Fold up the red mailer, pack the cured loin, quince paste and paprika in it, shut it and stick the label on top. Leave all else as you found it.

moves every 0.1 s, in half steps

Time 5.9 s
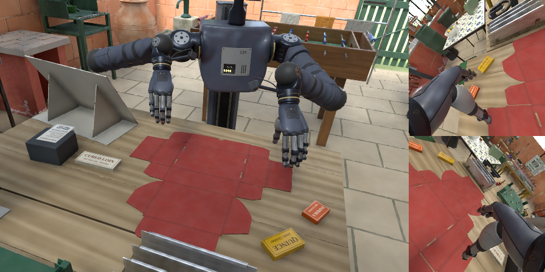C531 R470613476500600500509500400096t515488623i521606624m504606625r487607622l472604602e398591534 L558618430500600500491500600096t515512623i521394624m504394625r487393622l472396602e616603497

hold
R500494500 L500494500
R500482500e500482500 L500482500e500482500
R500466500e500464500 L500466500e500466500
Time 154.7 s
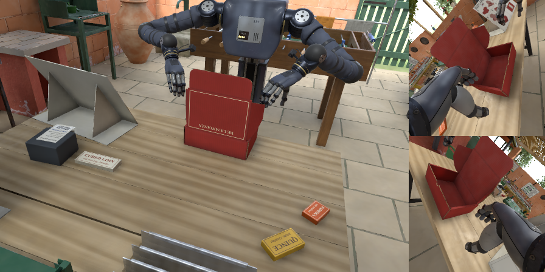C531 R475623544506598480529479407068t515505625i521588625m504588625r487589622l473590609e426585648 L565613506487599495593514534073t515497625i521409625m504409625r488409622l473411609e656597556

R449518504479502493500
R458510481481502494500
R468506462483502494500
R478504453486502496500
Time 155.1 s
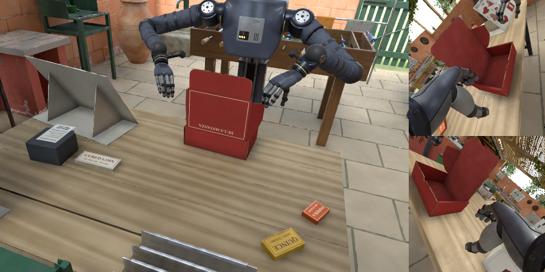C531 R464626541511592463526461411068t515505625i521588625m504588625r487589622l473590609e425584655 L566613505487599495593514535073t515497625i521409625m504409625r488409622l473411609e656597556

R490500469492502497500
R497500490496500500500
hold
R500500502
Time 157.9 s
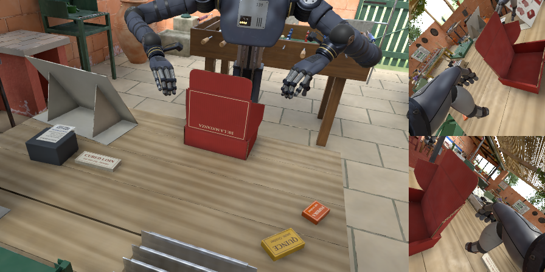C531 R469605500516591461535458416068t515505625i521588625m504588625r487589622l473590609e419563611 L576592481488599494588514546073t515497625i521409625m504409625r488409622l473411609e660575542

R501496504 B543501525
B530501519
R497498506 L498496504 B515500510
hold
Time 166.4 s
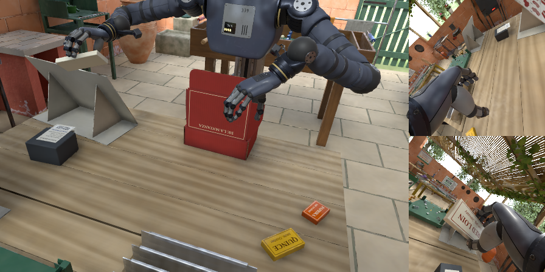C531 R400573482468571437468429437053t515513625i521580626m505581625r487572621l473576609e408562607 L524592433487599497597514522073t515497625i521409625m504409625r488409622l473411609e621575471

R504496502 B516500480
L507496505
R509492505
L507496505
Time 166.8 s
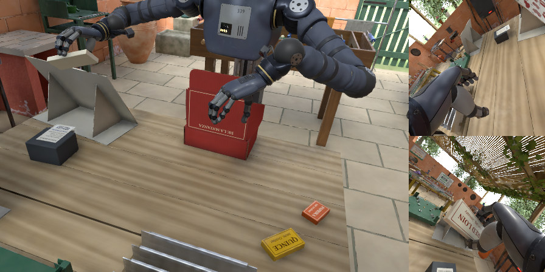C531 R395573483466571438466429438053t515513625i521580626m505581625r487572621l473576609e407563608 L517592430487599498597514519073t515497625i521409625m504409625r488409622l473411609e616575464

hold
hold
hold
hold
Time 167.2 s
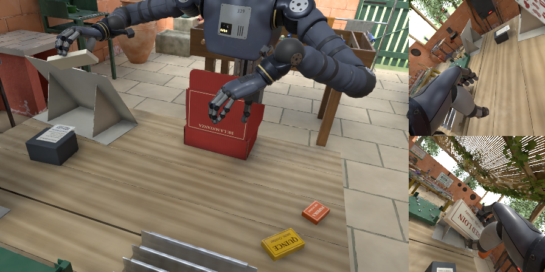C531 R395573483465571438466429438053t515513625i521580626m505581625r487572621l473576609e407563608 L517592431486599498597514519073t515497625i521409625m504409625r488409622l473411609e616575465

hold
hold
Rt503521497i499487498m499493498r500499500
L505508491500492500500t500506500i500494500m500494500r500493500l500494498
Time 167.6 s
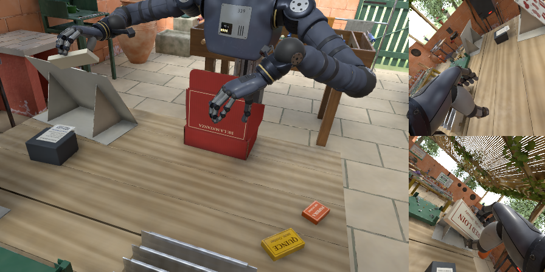C531 R395573483465571438466429438053t516513625i521580626m504581625r487572621l473576609e407563608 L518592431486599498597514519073t515497625i521409625m504409625r488409622l473411609e616575465

L517520478502476498500
L524528469502466498500l499493497
Rt500522496r500502500 L526532465502464500500l499495498
L526532465502464498500
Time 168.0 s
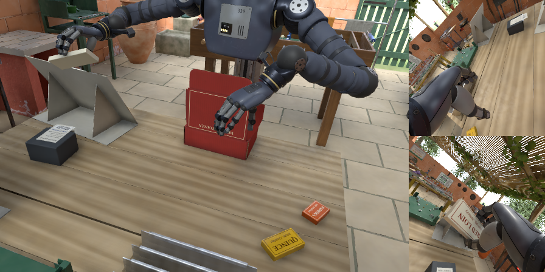C531 R395573483465571438466429438052t517513625i520580625m503580625r487571621l473576609e407563608 L522597424488599496591513540085t515503625i521404625m504404625r488402622l473405607e619576467

L524532465502462498500
Rr500498500 L524532465502462498500
L524530465502464498500
L524530465502464498500
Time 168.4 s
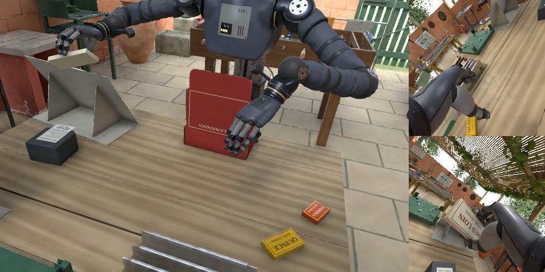C531 R395573483465571438466429438052t516513624i520580625m503580625r487571621l473576609e407563608 L528604416490599495576511564085t515503625i521404625m504404625r488402622l472402606e621578469

Ri500486498r500501500 L526532467502464498500
Rt500522496r500503500 L526532467502462498500
L524532465502462498500
Rr501500500 L523530464502464498500
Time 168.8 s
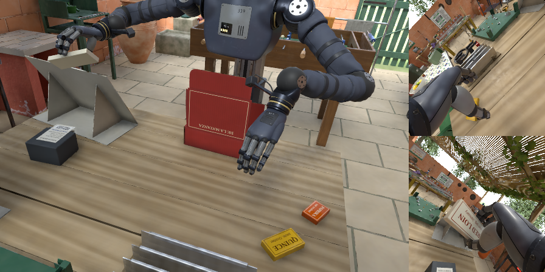C531 R395573483465571438466429438052t515513624i520580625m503580625r487573621l473576609e407563608 L533611409492600495555508583085t515503625i521404625m504404625r488402622l472402606e619581470

Rt501522497r500497500 L524532465502464498500
L524532465502464498500
L526532465502464496500
Ri500487498m501493498r500503500 L524530465502464498500
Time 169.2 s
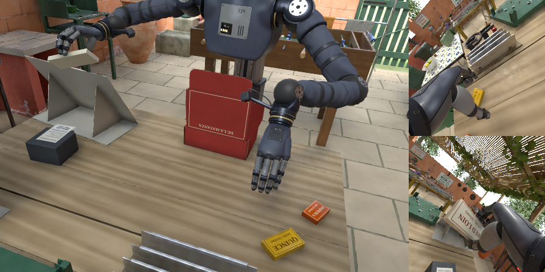C531 R395573483465571438466429438053t515512624i520580625m503580625r487570621l473576609e407563608 L539619401495600496530505595085t515503625i521404625m504404625r488402622l472402606e615585470

L524532465502462498500
L524532465502462498500
Rm500493499r500498500 L524530465502464498500
L524530465502464498500
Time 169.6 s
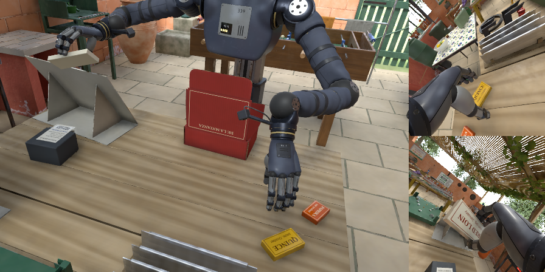C531 R395573483465571438466429438052t515512624i521580625m504580625r487573621l473576609e407563608 L544625394497600497505503600085t515503625i521404625m504404625r488402622l472402606e609588470

L524530465502464498500
Rt501523496r500501500 L524530465502464496500
L524532465502464496500
L524532465502462498500
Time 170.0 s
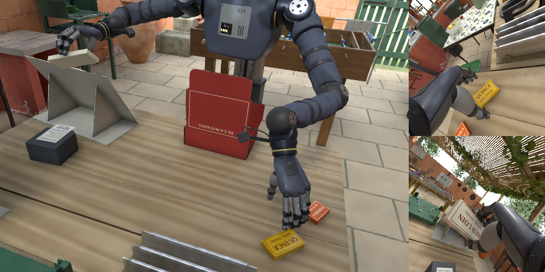C531 R395573483465571438466429438052t515512624i521580625m504580625r487572621l473576609e407563608 L550633385499600499474501596085t515503625i521404625m504404625r488402622l472402606e600589468

L526532465502462498500
Rr500499500 L520522472500472498500
L510510487
hold
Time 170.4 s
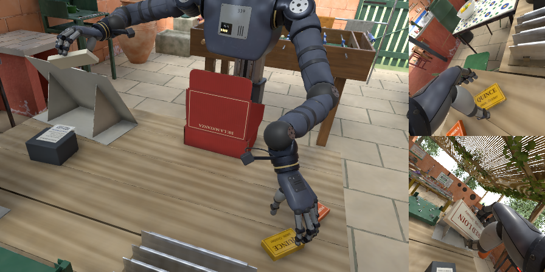C531 R395573483465571438466429438052t515513624i521580625m504580625r487572621l473576609e407563608 L554638379500600500455500589085t515503625i521404625m504404625r488402622l472402606e593589466

hold
L500498502
L502524502500498500500t500496500i500504500m500504500r500504500l500504502
L507570505500494500500e489512507
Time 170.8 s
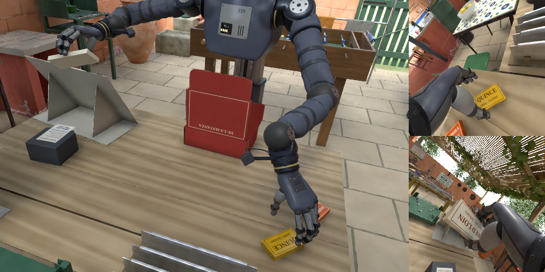C531 R395573483465571438466429438052t515513624i521580625m504580625r487571621l473576609e407563608 L554638379500600500455500589085t515503625i521404625m504404625r488402622l472402606e592590466

L507586505500492500500i500506500m500505500l500504502
L504564502t500497500m500504500r500504500l500503501
L500538502t500497500i500505500m500505500l500504502
L500518500t500497500r500504500
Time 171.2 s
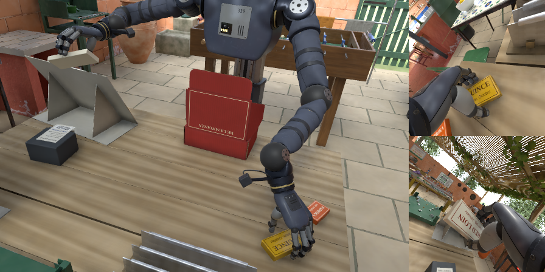C531 R395573483465571438466429438052t515513624i521580625m504580625r487571621l473576609e407563608 L555653380500600500451500587074t515499625i521410625m504409625r488408622l472407608e589592468

L500508500t500497500r500504500
Lt500501500i500501500
Lt500496500i500503500m500502500
Lt500498500i500504500m500503500r500502500l500501500
Lt500490500i500512500m500511500r500510500l500509500
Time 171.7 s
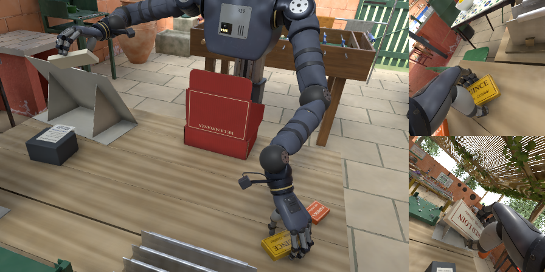C531 R395573483465571438466429438052t515513624i521580625m504580625r487571621l473576609e407563608 L555655380500600500451500587067t515495625i521414625m504413625r488412622l473412609e588592468

Lt500490500i500506500m500511500r500511500l500509500
Lt500490500i500505500m500505500r500510500
Lt500500499i500501500r500506500l500500499
Lt500490499i500506499m500502499r500501499l500503499
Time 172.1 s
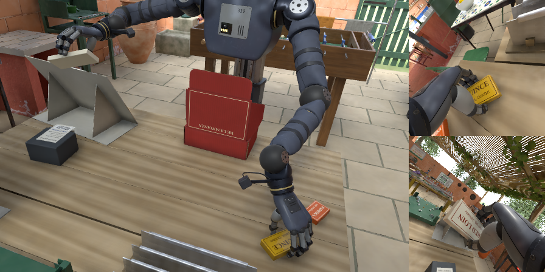C531 R395573483465571438466429438052t515513624i521580625m504580625r487571621l473576609e407563608 L555655380500600500451500587053t515489625i521421625m504421626r488421622l473421610e588592468

Lt501480497i500511498m500506498r500503499
Lt501473496i499513498m500507498r500503499
L500496500
L500486500t501473495i499515498m501509499l500503500
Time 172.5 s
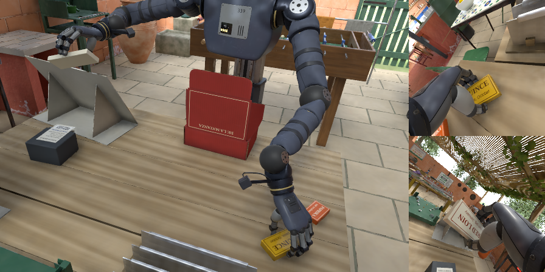C531 R395573483465571438466429438052t515513624i521580625m504580625r487571621l473576609e407563608 L555655380500600500451500587051t516488624i521422625m504422625r487422622l473424609e588592468

L500472500t500473495
L500452500
L500438502t500474495m500509498
L502454502
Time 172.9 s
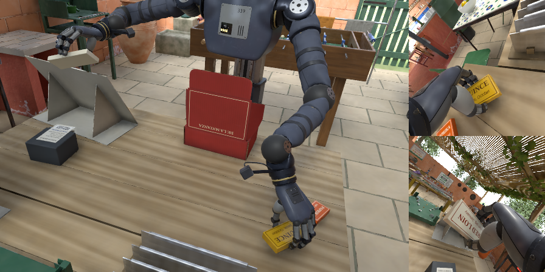C531 R395573483465571438466429438052t515513624i521580625m504580625r487571621l473576609e407563608 L555646380500600500451500587050t516488624i521423625m504422626r487422622l473427609e591591467

Lt499476496i500514498m500508498
Lt499477496
Li500513498
Lt499478497m500507498
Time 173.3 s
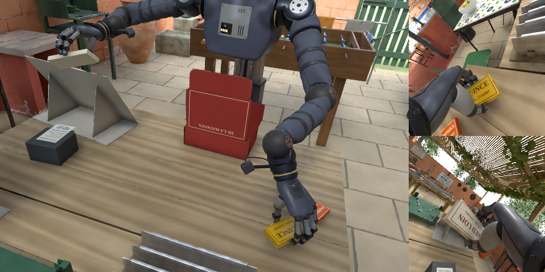C531 R395573483465571438466429438052t515513624i521580625m504580625r487571621l473576609e407563608 L555644380500600500451500587051t516488624i521423625m504422626r487422622l473427609e592591467

L500498500t499479497
Li500512498r501503500 B497500501
Ll500499500 B488500505
B475500512
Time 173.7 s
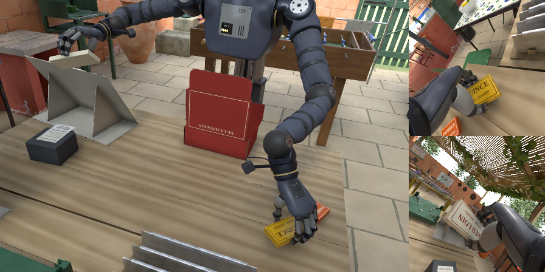C531 R396573485466571439466430438052t515513624i521580625m504580625r487571621l473576609e408563610 L557645382500600500451500587051t515488624i521423625m503422625r488422622l473426609e593591469

B462499519
Ll500501500 B452499525
R507492507t502523497m500492498r500501500 L507494505 B444498526
B440498528
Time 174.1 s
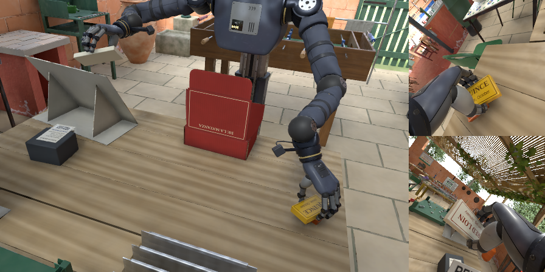C531 R414572495470571436470429436052t515512624i521580625m504580625r487571621l473576609e416563619 L581644404500600500445500584051t515488624i521423625m503422625r488422622l473427609e609591490

R500500500 B439498527
B440498525
B445498524
B453498520
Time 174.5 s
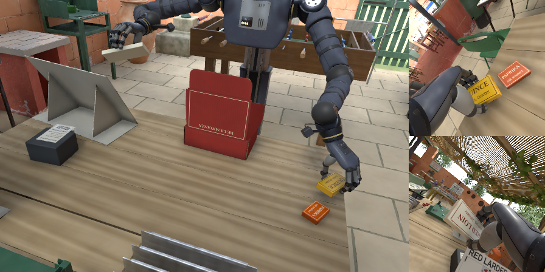C531 R432572509475570434475429434052t515512625i521580625m504580625r487572621l473576609e424563632 L606643431500600500439500579051t515488624i521423625m503422625r488422622l473427609e627591519

B463499514
R496504498 L497502496 B475499508
R494504497 B489499504
L497502496
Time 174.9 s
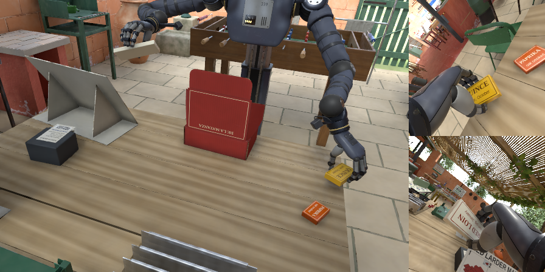C531 R438572514476570433477429433052t515512625i521580625m504580625r487572621l473576609e428563638 L614643440500600499437500577051t515488624i521423625m503422625r488422622l473427609e635591532

hold
hold
hold
hold
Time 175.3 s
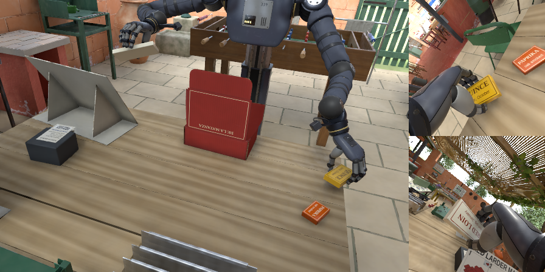C531 R438573514476571433477429433052t515512625i521580625m504580625r487572621l473576609e428563638 L613644440500600500437500578051t515488624i521423625m503422625r488422622l473427609e634591532

hold
hold
R533500496506498501500 B500500500
R565498494512498503500
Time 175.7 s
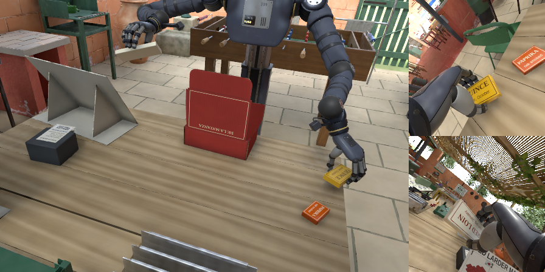C531 R442573513477573435478431431052t515512625i521580625m504580625r487572621l473576609e428564637 L613644440500600500437500578051t515488624i521423625m503422625r488422622l473427609e634591532

R580496492514498504500
R582496492516498504500
R584498490516496504500
R586498490516496504500
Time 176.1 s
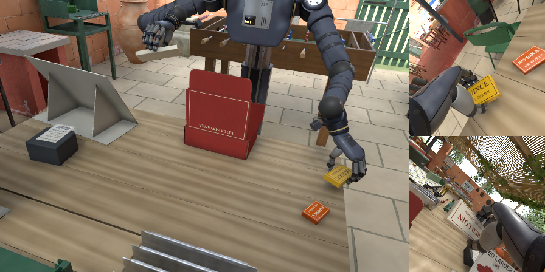C531 R460573511476579444481439423052t515512625i521580625m504580625r487572621l473576609e430571623 L613644440500600500437500578051t515488624i521423625m503422625r488422622l473427609e634591532

R588498491518498504500e525524410
R590496491517498506500e530518405
R592496491517496506500e538516404
R592498489518496504500e546514403
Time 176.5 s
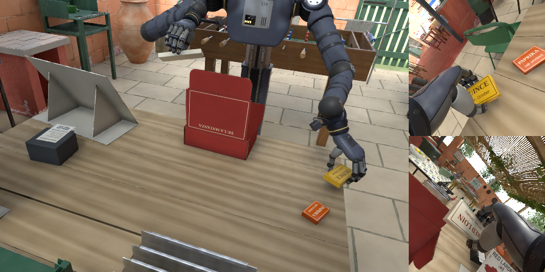C531 R480572509473585454485449415052t515512625i521580625m504580625r487572621l473576609e437576603 L613644440500600500437500578051t515488624i521423625m503422625r488422622l473427609e634590532

R590498489516498504500e552508404
R588500491516498504500e558502408
R584506492518496504500e558500419
R576518491518496504500e556502434
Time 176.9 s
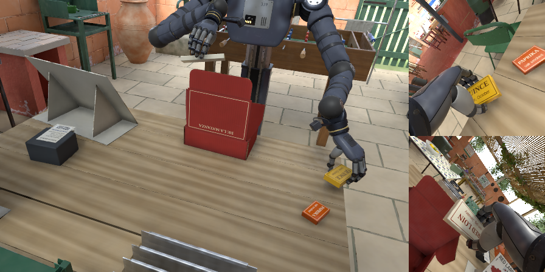C531 R497573508471588463488459410052t515512625i521580625m504580625r487572621l473576609e450577583 L613644440500600500437500578051t515488624i521423625m503422625r488422622l473427609e634591532

R559538493518498504500e544508457
R545556495516498504500
R533572496516496504500
R527582495518496504500
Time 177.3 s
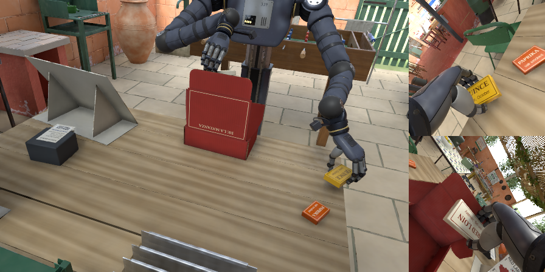C531 R508586506469591474491470405052t516512625i521580625m504580625r487572621l473576609e458580576 L613644440500600500437500578051t515488624i521423625m503422625r488422622l473427609e634591532

R527586497518496504500
R527586497516496504500
R527586497516498504500e522522501
R525586497518498504500
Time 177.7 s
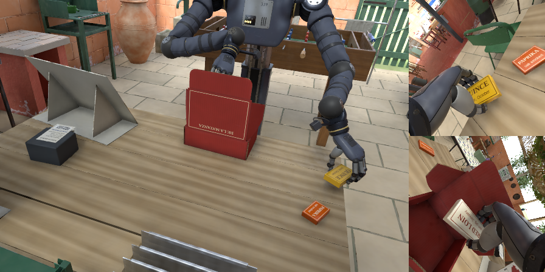C531 R514607506466593487495485401052t516512625i521580625m504580625r487572621l473576609e464586577 L613644440500600500437500578051t515488624i521423625m503422625r488422622l473427609e634591532

R525586495518496504500t500522496r500499500
R525586495516496504500
R527584497516496504500
R524578499516498502500
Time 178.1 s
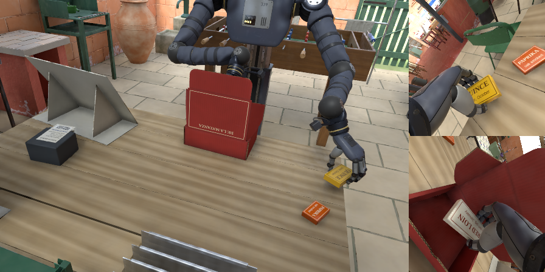C531 R520627505463593499498498400052t515512625i521580625m504580625r487571621l473576609e471591576 L613644440500600500437500578051t515488624i521423625m503422625r488422622l473427609e634591532

R514548500r500501500e517508496
R504514499502500500500
hold
hold
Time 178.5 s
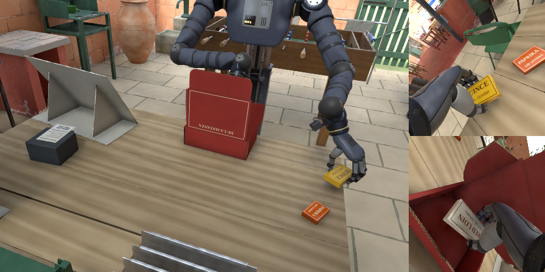C531 R521631505463593501497501400052t515512625i521580625m504580625r487572621l473576609e473592576 L613644440500600500437500578051t515488624i521423625m503422625r488422622l473427609e634591532

hold
R500498502
R500520502
R498558500
R498584500
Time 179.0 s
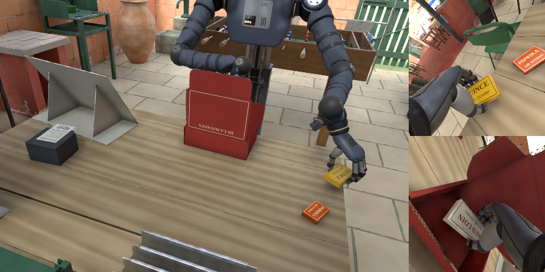C531 R520637505463593501497501400052t515513624i521580625m504580625r487572621l473576609e474594577 L613644440500600500437500578051t515488624i521423625m503422625r488422622l473427609e634591532

R500590500 Lm501507499r499503499l499500500
R500576500
R500548502498498500500t501523497r500499500e505508507
R500524502
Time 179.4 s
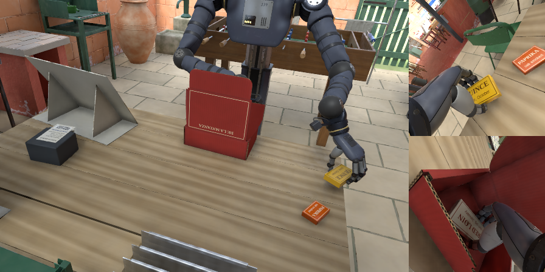C531 R520652505462593502498501400052t515513625i521580625m504580625r487572621l473576609e477599581 L613644440500600500437500578051t515488624i521423625m504422626r487422622l472427609e634591532

R498510500
hold
hold
R500504502t500512499i500493499m500496499
Rt500499500i500499500m500499500
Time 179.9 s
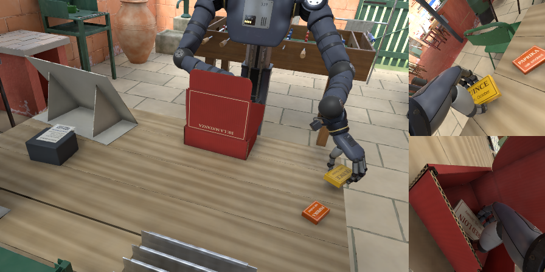C531 R520654505463593500498499400053t515512625i520580625m504580625r487571621l473576609e477599581 L613644440500600500437500578051t515488624i521423625m504422626r487422622l472427609e634591532

Rt500498500i500501500m500501500r500502500l500502500
Rt500497500i500503500m500503500r500503500l500503500
Rt500497500i500504500m500504500r500505500l500505500
Rt500493499i501509500m500508500r500512501l500511500 Lr500502500l501500500
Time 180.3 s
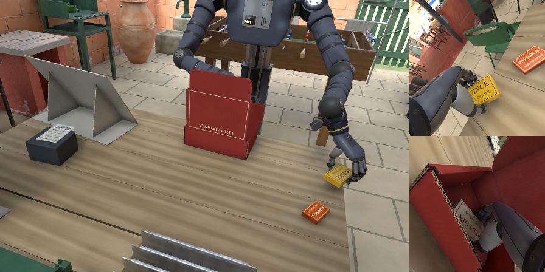C531 R520654505463593500498499400059t515508625i520582625m504584625r487574621l473580609e477599581 L613644440500600500437500578051t515488624i521423625m504422626r487422622l472427609e634591532

R498502500t500495499i501510500m500505500r501513501
Rt500497500i501510501r500518500
Rt501500500i502507500r500508500
Ri502505500r500503500
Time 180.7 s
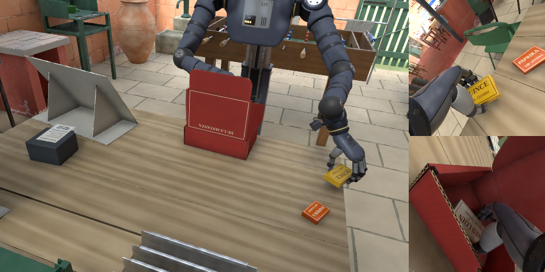C531 R520654505463593500498499400070t515504624i521591625m504588625r488591622l473589609e477599581 L613644440500600500437500578051t515488624i521423625m504422626r487421622l473427609e634591532

R498488500t500498500i502506499m500504500r500501500l500503499
R500460500r500502500
R500434498i499500500l500503499
R500426500i499496500
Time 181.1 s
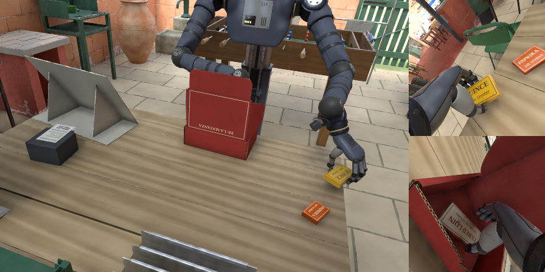C531 R520644505463593500498500400076t515502624i522595625m504592625r488592622l473592608e475597580 L613644440500600500437500578051t515488624i521423625m504422626r487421622l473427609e634591532

R500426502
R500426500l500501500e491474479
R500444500
R500472500l499501500
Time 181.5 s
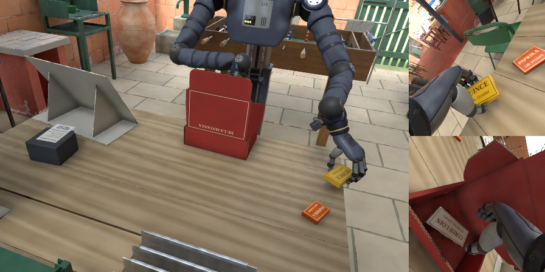C531 R520631505463593500498500400075t515502624i521592625m504592625r488592622l473593608e473593576 L613644440500600500437500578051t515488624i521423625m504422626r487421622l473427609e634591532

hold
hold
hold
R487490510491492493500t500492500i500507500m500507500r500508500l500507497 L486480535500512500500
R475478521480484485500t500491500i500506501m500509501r500509500 L471462569500522500500
